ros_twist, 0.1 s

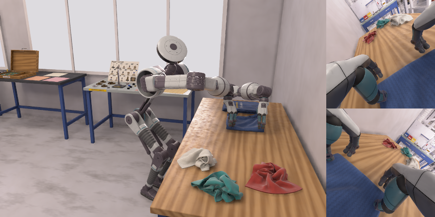R 679 28 855, -2 3 -100, 57 -82 -4, 47, tips 22 24 153, 30 91 154, 6 91 154. L 869 107 855, -2 4 -100, -40 91 4, 46, tips 22 -25 153, 30 -91 155, 6 -92 155. Base. Camera 1344 -1816 1587, -54 78 -31, 82 57 0

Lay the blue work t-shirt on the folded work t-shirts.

right_twist: {linear: {x: 0.004, y: -0.011, z: -0.052}, angular: {x: 0.00, y: 0.01, z: -0.07}}
right_gripper: {position: 0.046}
right_thumb: {thumb_x: 0.000, thumb_y: 0.000, thumb_z: 0.000}
right_index: {index_x: 0.000, index_y: 0.000, index_z: 0.000}
right_middle: {middle_x: 0.000, middle_y: 0.000, middle_z: 0.000}
left_twist: {linear: {x: 0.007, y: -0.009, z: -0.047}, angular: {x: 0.00, y: 0.00, z: 0.00}}
left_gripper: {position: 0.046}
left_thumb: {thumb_x: 0.000, thumb_y: 0.000, thumb_z: 0.000}
left_index: {index_x: 0.000, index_y: 0.000, index_z: 0.000}
left_middle: {middle_x: 0.000, middle_y: 0.000, middle_z: 0.000}
cmd_vel: {linear: {x: 0.000, y: 0.000}, angular: {z: 0.00}}
